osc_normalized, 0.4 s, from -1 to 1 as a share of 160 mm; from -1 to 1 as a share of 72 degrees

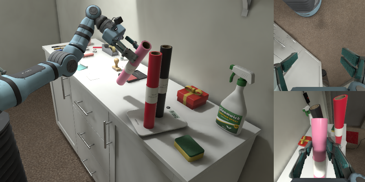R 451 -564 266, -20 -81 -55, -86 42 -29, 42. L 552 212 7, 0 0 -100, 0 100 0, 120. Camera -388 -675 570, 86 10 -49, 15 -99 5

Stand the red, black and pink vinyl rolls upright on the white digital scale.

[-0.140, -0.011, 0.149, -0.140, 0.160, -0.026, 0.46, 0.000, 0.000, 0.000, 0.000, 0.000, 0.000, -1.00]
